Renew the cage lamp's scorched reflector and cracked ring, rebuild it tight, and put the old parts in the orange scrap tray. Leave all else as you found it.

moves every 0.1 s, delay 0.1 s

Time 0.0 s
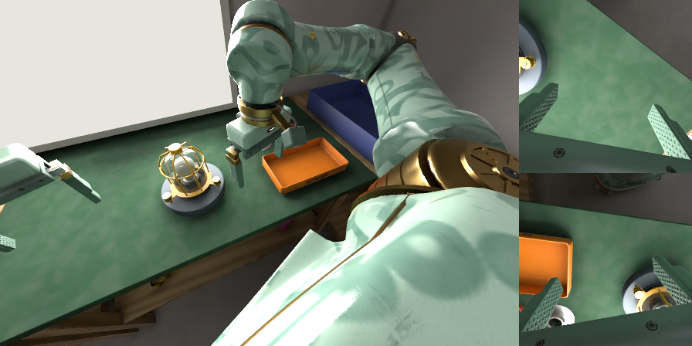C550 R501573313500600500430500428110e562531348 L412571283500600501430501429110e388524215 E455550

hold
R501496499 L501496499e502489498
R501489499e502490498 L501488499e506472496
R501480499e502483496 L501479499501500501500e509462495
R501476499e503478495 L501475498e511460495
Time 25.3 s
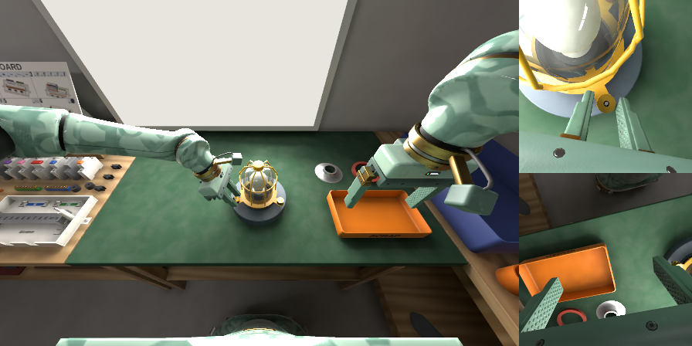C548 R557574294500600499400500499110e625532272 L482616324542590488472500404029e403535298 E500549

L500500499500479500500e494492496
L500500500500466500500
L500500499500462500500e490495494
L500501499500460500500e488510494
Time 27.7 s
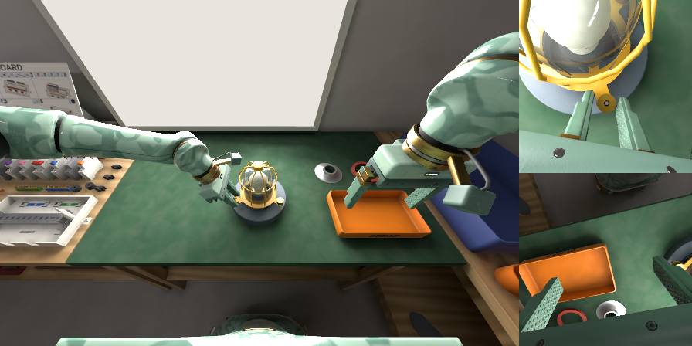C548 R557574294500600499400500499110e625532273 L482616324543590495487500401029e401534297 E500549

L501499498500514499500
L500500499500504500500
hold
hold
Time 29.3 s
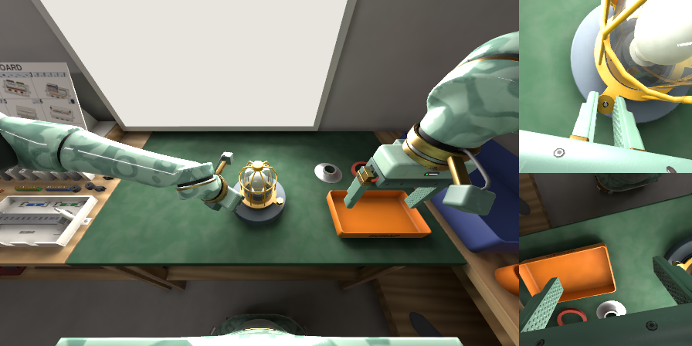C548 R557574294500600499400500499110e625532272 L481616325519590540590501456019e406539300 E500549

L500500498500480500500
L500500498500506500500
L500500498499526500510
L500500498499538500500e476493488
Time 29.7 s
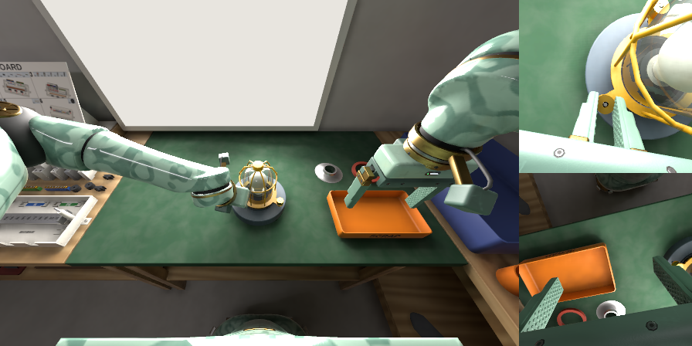C548 R557574294500600499400500499110e625532272 L482616325514590542595500468019e406539300 E500549

L500499499500543500500
L500499499500544499500
L500500498499543499500
L500499500500541500500
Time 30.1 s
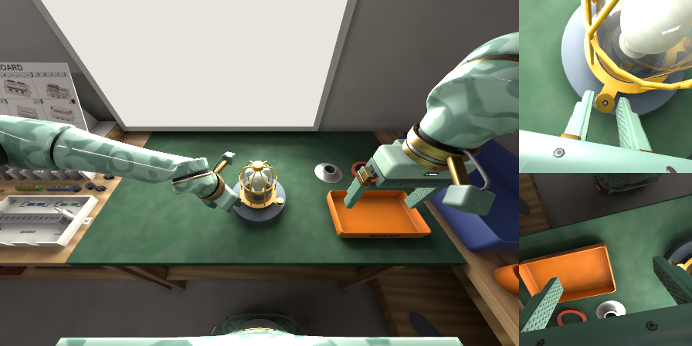C548 R557574294500600499400500499110e625532273 L482617324534590528563500423029e399536297 E500549

L500499500501539500500
L501499499500538500500
L500499499499538500500
L500499498499536499500
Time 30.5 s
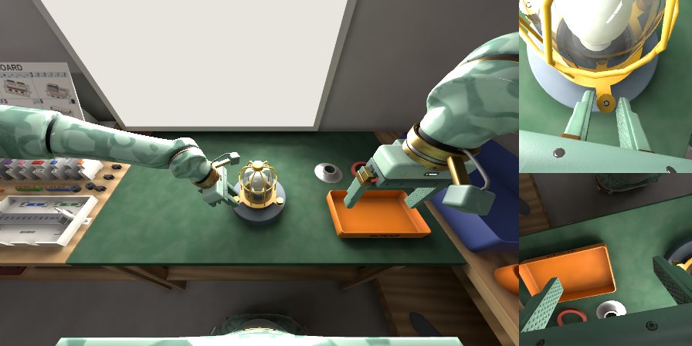C548 R557574294500600499400500499110e625532273 L482617324543590504509501400029e400532297 E500549

L501500498500532499471
L500500498500510500500
L500500499500485500500
L500500500501469500500
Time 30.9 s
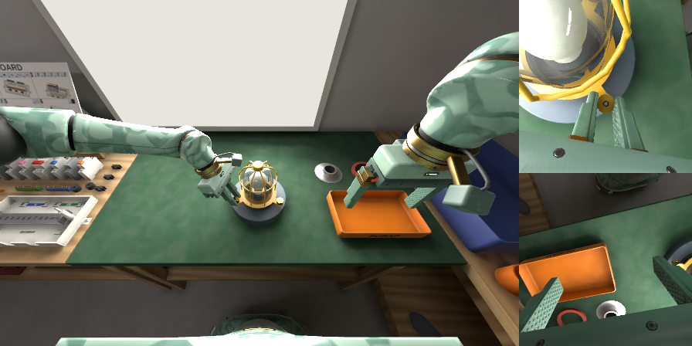C548 R557574294500600499400500499110e625532273 L482616324542590487470500404019e402536298 E500549

L499500500500463500500
L500500500500460500500e491502495
L499500500500459501500e492514496
L499500499500458500500
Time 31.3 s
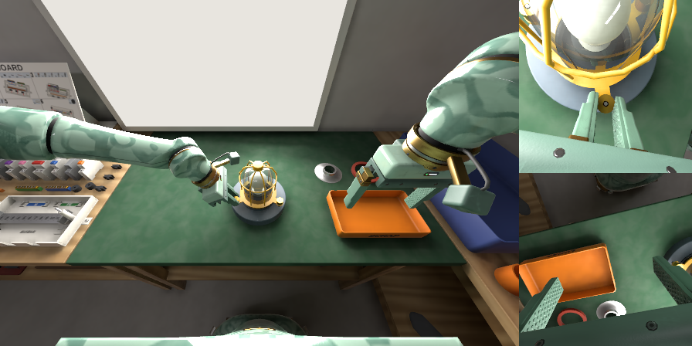C548 R557574294500600499400500499110e625532273 L482616324541590514531501405019e397535296 E500549

L500500499500457500500
L500500499500456500500e515507509
L500500499500456500500
L500500499500459500500e525505513
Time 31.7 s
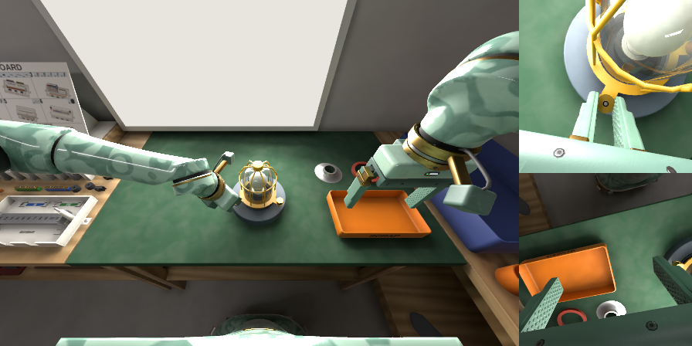C548 R557574294500600499400500499110e625532272 L481616324527590535578501437019e400538297 E500549

L500500499500465499500
hold
L501500499500508500500
L501500499500528500510
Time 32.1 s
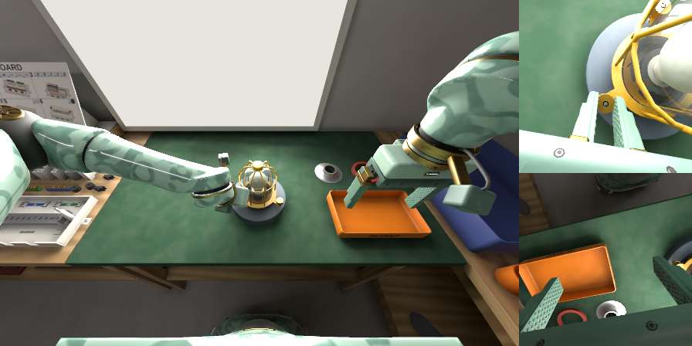C548 R557574294500600499400500499110e625532273 L481616325509590543597501478019e408540301 E500549

L501500498499539499500e475492488
L500500499499543500500
L500499500500544500500
L500499499500542499500
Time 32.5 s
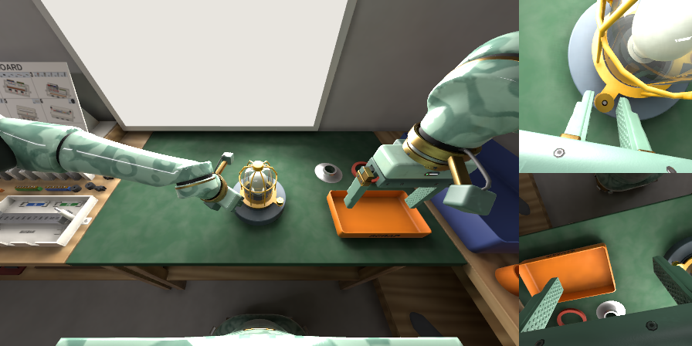C548 R557574294500600499400500499110e625532273 L482616324529590532574500433029e400537297 E500549

L500499499500541499500
L500499500500539500500
L501499499500538500500
L500499498500538500500
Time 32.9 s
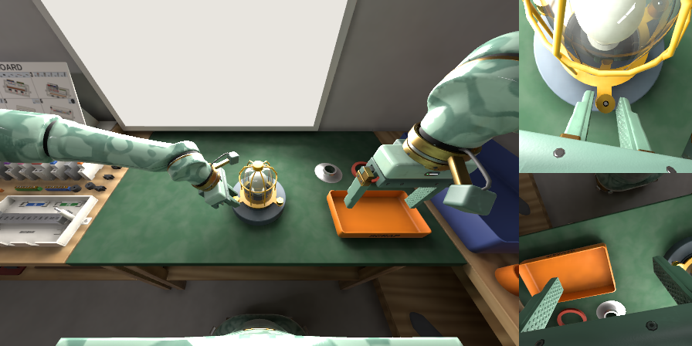C548 R557574294500600499400500499110e625532273 L482616324542590509521500402029e399533296 E500549

L500499498500536500500
L500499498500530499471
L500499499500508499500
L500500499500483500500
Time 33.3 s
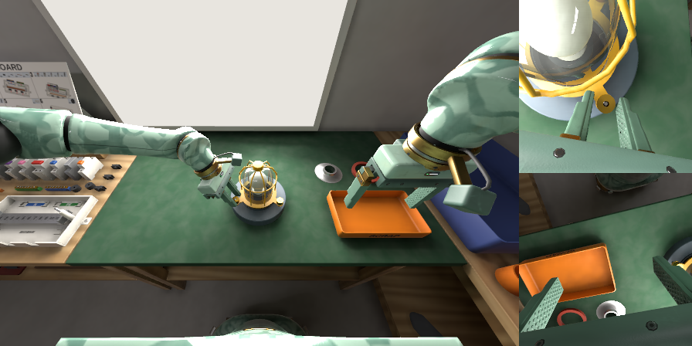C548 R557574294500600499400500499110e625532272 L482616324542590487470500405024e402536298 E500549

L500500500500469500500
L500500500500464500500
L500500500500462500500
L500501500500462500500
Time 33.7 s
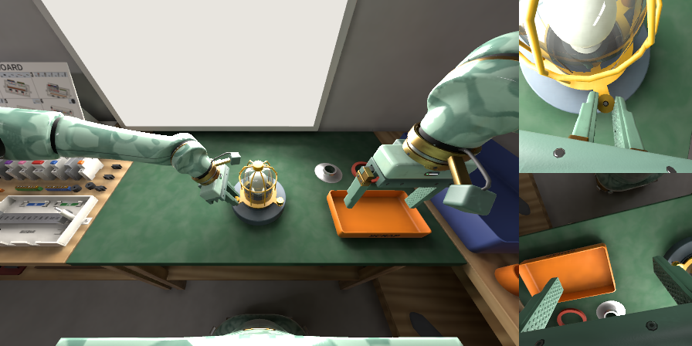C548 R557574294500600500400500499110e625532273 L482616324544590504508500400019e399533296 E500549

L500501499499462501500
L500501499499459500500
L500501499500457500500
L500501499500456500500
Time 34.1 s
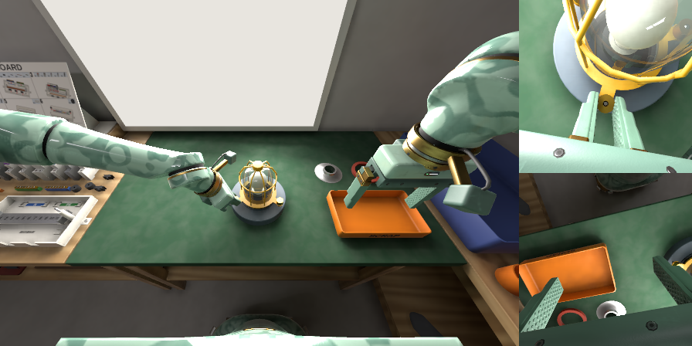C548 R557574294500600499400500499110e625532273 L481616324534590528564501423019e399534297 E500549

L500501499499458499500
L500500499499464499500e524506511
L500500499500478500500
L501501499500503500500
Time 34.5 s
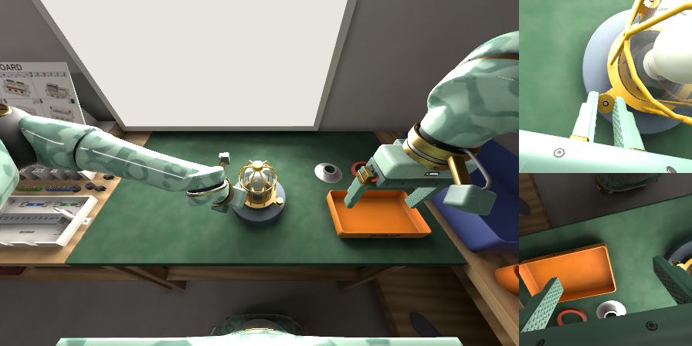C548 R557574294500600499400500499110e625532273 L481616325511590543597501474019e408538301 E500549

L501501499499525499510
L501501499499537500500
L500500499500543500500e478490488
L500499499500544500500
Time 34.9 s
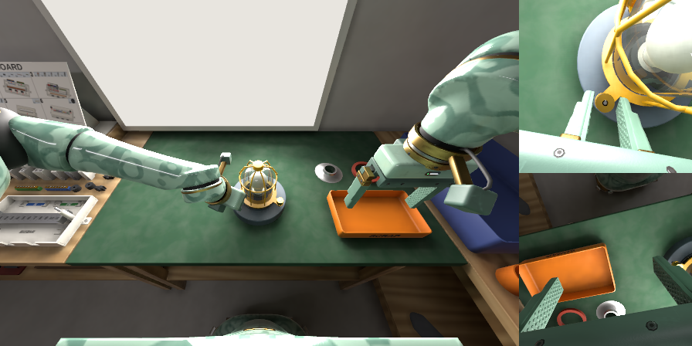C548 R558574294500600499400500499110e625532273 L482616324522590538586500449029e404538299 E500549

L500499499500543500500
L500499499499540499500
L500499500499538499500
L501499500500538500500
